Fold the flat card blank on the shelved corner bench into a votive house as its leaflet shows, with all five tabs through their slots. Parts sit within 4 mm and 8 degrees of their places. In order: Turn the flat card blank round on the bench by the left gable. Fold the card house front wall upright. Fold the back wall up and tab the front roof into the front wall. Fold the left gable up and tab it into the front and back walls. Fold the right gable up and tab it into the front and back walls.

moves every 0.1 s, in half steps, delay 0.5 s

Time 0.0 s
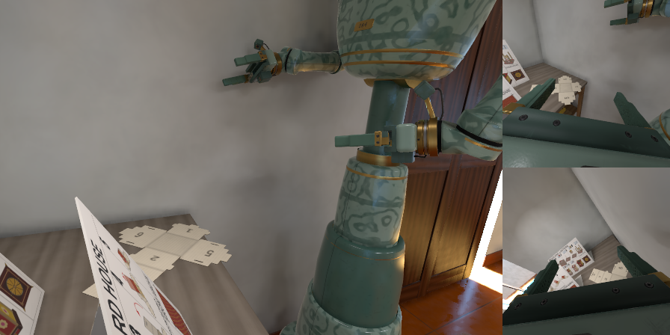C515 R481491471416526453466544583110e587464536 L548523401420520556559510580110e637466404

hold
B500503500
B500512499
B500522498
B500529497
B499533497
B499533497
B500528497
B500517498
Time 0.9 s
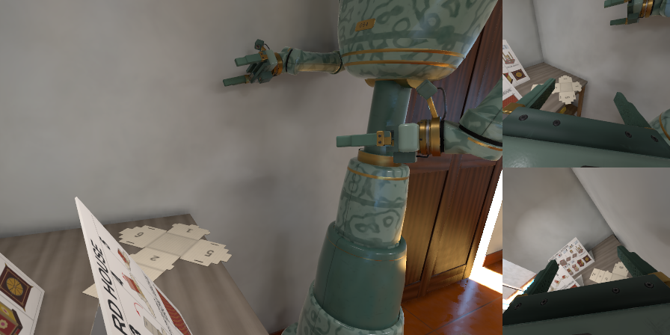C515 R482491469416526453467544583110e588464534 L549523399420521556559511580110e638466402

hold
hold
hold
hold
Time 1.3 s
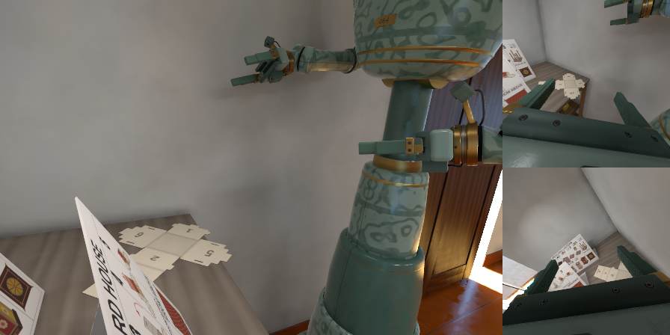C515 R490490456415526453467543584110e595464522 L556523386421520557560510579110e644466390

hold
hold
hold
hold
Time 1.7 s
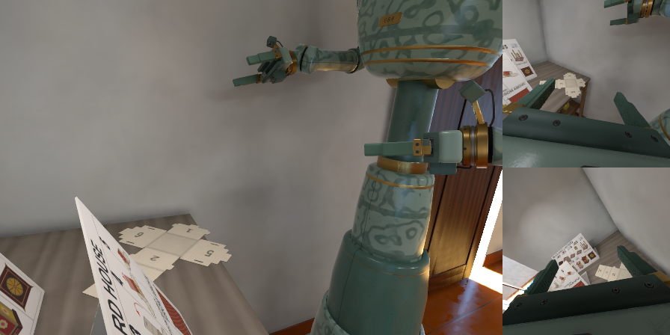C515 R490491455415526454468544584110e597464518 L556523384421520557560510579110e645466386

hold
hold
hold
R493506499497502495500
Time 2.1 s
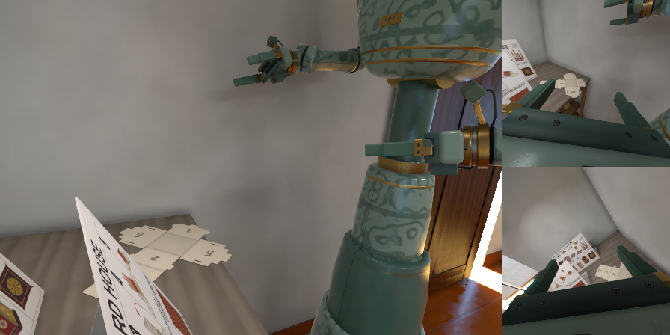C515 R491491454415526454467544584110e597464518 L557523384421520557560510579110e645466386

R477522498491504486500
R458540496486508476500e454514487
R441552493481510465500e436516478
R431558487475512457500e419516475
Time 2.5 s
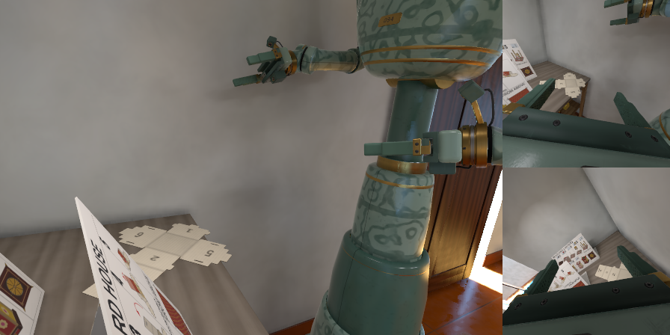C515 R490491455415526454467544584110e597464518 L556523384421520557560510579110e645466386

R427556482472512451500e407512474
R427546478471510450500e403504474
R432532475469508450500e405498473
R443518474472508456500e415492477
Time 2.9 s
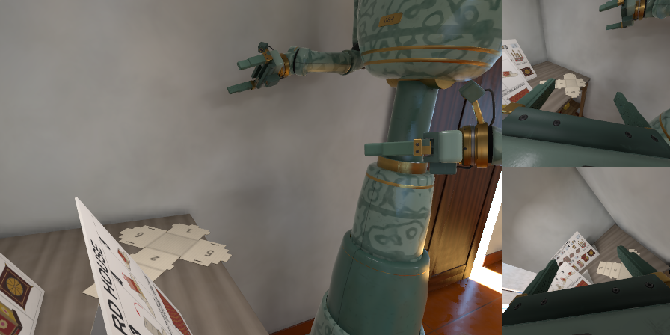C515 R484497454417533455477554581110e592465517 L556523384421520557560510579110e645466386

R456506477475506463500e429490481
R469498482482502473500e448490485
R483496488488500484500
R494496496
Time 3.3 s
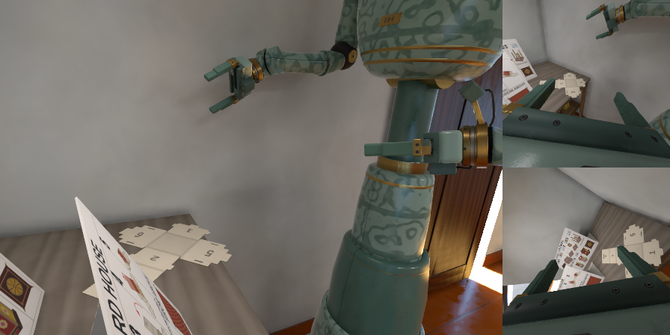C515 R468508450428551452506573568110e573468511 L556523384421520557560510579110e645466386

hold
hold
hold
hold
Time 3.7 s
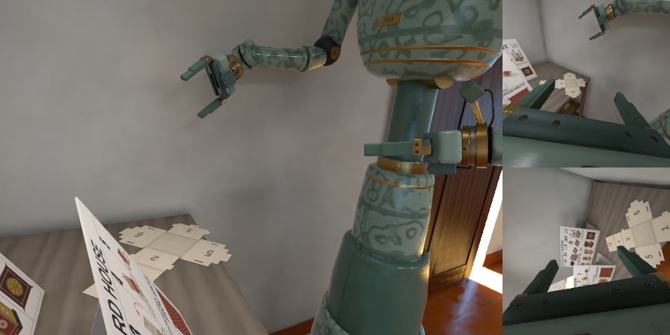C515 R459509445440558446527579555110e558466507 L556523384421520557560510579110e645466386

L497500504498502501500
L492500511495504503500
L484500521488508508500
L475502532484512512500e483502497
L469502542477518516500e477504493
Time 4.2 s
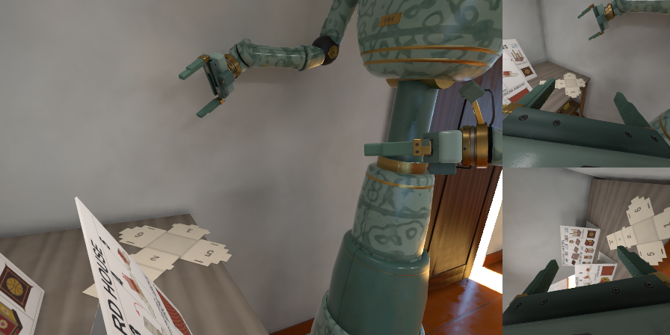C515 R459509445441559445528579554110e556465507 L556523384421520557560510579110e645466386

L462502550470522521500e471504494
L456502561466528526500e462506496
L452502570459532531500e458504496
L450500580454536538500e454504496
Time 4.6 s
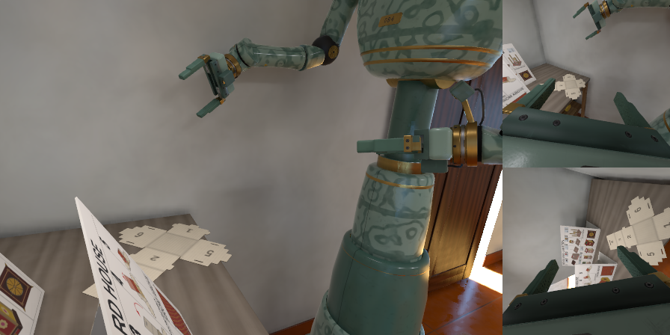C515 R459509445441559445528579554110e556465507 L554524387422521560563518576110e644467387

L452500584450542544500e449502496
L453500587446546549500e444500494
L455500586440550556500e442496495
L461502585438554564500e439494494
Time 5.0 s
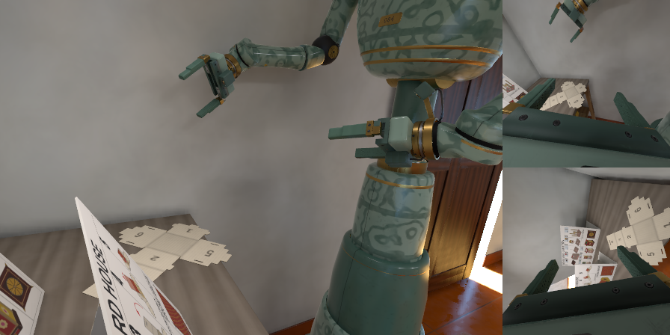C515 R459509445441559445528579554110e556465507 L545524399430523568570545556110e638467386

L465504584436560569500e435492494
L469508577434566574500e432488493
L472510567434570579500e432486493
L473512555433574581500e435482494
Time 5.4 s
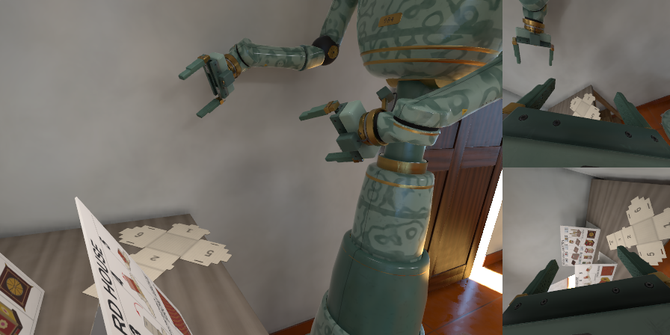C515 R459509445441559445528579554110e556465507 L534524417445530578558581510110e626468385

L476516543432578584500e435478494
L476518529431584587500e437474493
L477518516433588586500e439472494
L472518502435590585500e439470494
